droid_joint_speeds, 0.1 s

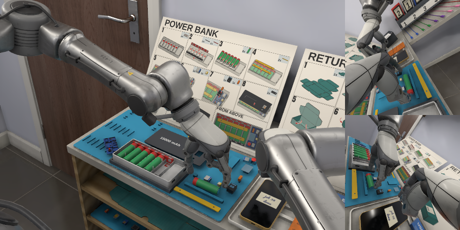R joints 39 69 -43 113 78 -39 -2, 657 -265 82, 18 19 -97, 64 72 26, 0, tips 23 48 87, 19 52 135, 7 47 80, -11 44 72. L joints 85 26 -88 95 82 -37 8, 599 -158 46, 0 -1 -100, -16 99 -1, 48, tips 11 -7 134, 17 -95 135, 7 -47 80, -11 -43 71. Torso joints 651. Base. Camera 65 -489 604, 66 53 -53, 63 -78 0

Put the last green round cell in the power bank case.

[0.00, 0.00, 0.00, 0.00, 0.00, 0.00, 0.00, 1.00, 0.000, 0.000, 0.000, 0.000, 0.000, 0.000, 0.000, 0.000, 0.000, 0.000, 0.000, 0.000, -0.03, -0.02, -0.01, -0.03, -0.02, 0.01, -0.02, 0.54, 0.000, 0.000, 0.000, 0.000, 0.000, 0.000, 0.000, 0.000, 0.000, 0.000, 0.000, 0.000, -0.001, 0.000, 0.000, 0.00]
